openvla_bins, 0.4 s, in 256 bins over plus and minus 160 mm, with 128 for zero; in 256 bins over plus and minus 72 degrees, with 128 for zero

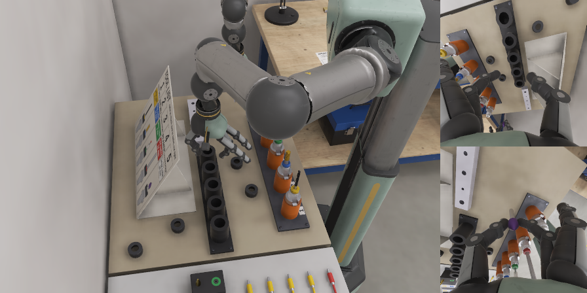R 56 -203 1409, 6 64 77, 81 -48 34, 12, tips 0 -17 144, 23 79 145, 0 13 145, -23 86 142. L -27 15 1084, 1 67 75, -99 -11 11, 46, tips 0 33 145, 23 -103 129, 0 -31 147, -23 -102 129. Base. Camera 1951, 1 -67 -74

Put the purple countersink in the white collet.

192 112 109 128 128 128 1 128 128 128 128 128 128 128 128 128 128 128 128 128 128 128 128 128 128 93 128 128 128 128 128 128 128 128 128 128 128 128 128 128 128
